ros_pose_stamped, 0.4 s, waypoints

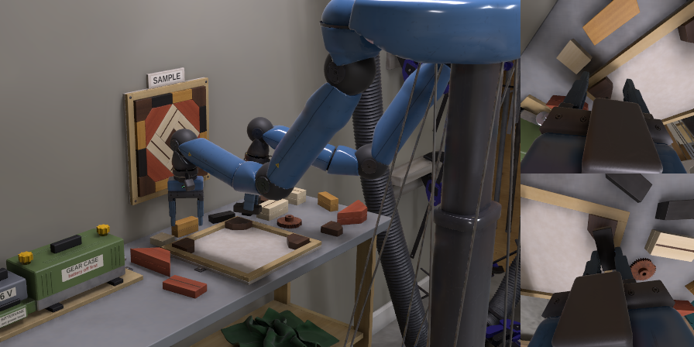R 539 16 84, 12 5 -99, 40 -92 0, 28. L 603 212 73, -1 0 -100, -75 -67 1, 64. Base. Camera -868 1646 852, 61 -73 -30, -76 -64 0
right_pose: {position: {x: 0.5386, y: 0.0163, z: 0.0837}, orientation: {x: -0.977, y: -0.202, z: -0.062, w: 0.013}}
right_gripper: {position: 0.0285}
left_pose: {position: {x: 0.6034, y: 0.2120, z: 0.0730}, orientation: {x: 0.913, y: -0.408, z: -0.004, w: 0.002}}
left_gripper: {position: 0.0645}
base: {forward: 0.0000, left: 0.0000, turn_left: 0.000}

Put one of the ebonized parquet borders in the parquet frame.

right_pose: {position: {x: 0.4991, y: 0.0223, z: 0.0753}, orientation: {x: -0.996, y: -0.060, z: -0.060, w: 0.005}}
right_gripper: {position: 0.0002}
left_pose: {position: {x: 0.6035, y: 0.2120, z: 0.0729}, orientation: {x: 0.913, y: -0.408, z: -0.004, w: 0.002}}
base: {forward: 0.0001, left: 0.0001, turn_left: 0.000}
